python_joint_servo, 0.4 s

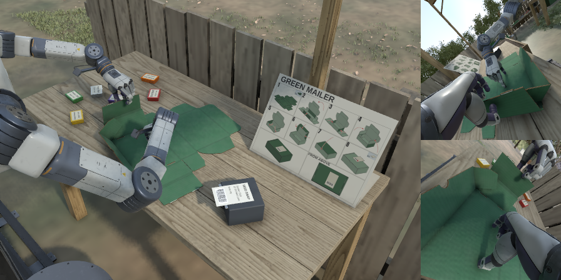R joints 41 16 -59 77 66 -60 -44, 514 33 15, 2 1 -100, 9 100 1, 59, tips 13 -6 123, 12 93 124, 6 44 73, -10 41 65, -21 39 59. L joints 45 60 -64 92 -56 48 104, 505 209 118, 8 -33 -94, -20 92 -33, 19, tips 17 -23 107, 17 -70 107, 6 -43 75, -10 -40 66, -21 -39 59. Torso joints 768. Base. Camera 28 -958 956, 46 61 -64, 80 -61 -1
right.servo_j([0.709, 0.278, -1.022, 1.347, 1.149, -1.050, -0.765])
right.gripper.move(0.059)
right.move_thumb(0.013, -0.006, 0.123)
right.move_index(0.012, 0.093, 0.124)
right.move_middle(0.006, 0.044, 0.073)
right.move_ring(-0.010, 0.041, 0.065)
right.move_little(-0.021, 0.039, 0.059)
left.servo_j([0.794, 1.042, -1.122, 1.605, -0.969, 0.837, 1.810])
left.gripper.move(0.019)
left.move_thumb(0.017, -0.023, 0.107)
left.move_index(0.017, -0.070, 0.107)
left.move_middle(0.006, -0.043, 0.075)
left.move_ring(-0.010, -0.040, 0.066)
left.move_little(-0.021, -0.039, 0.059)
torso.move(0.768)
base.move(0.000, 0.000, 0.000)

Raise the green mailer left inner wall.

right.servo_j([0.687, 0.266, -1.029, 1.283, 1.168, -1.027, -0.822])
right.gripper.move(0.044)
right.move_thumb(0.015, 0.000, 0.125)
right.move_index(0.015, 0.093, 0.125)
right.move_middle(0.006, 0.044, 0.072)
right.move_ring(-0.010, 0.041, 0.064)
left.servo_j([0.854, 0.979, -1.176, 1.672, -1.074, 0.763, 1.972])
left.gripper.move(0.018)
left.move_thumb(0.017, -0.023, 0.106)
left.move_ring(-0.010, -0.040, 0.067)
torso.move(0.766)
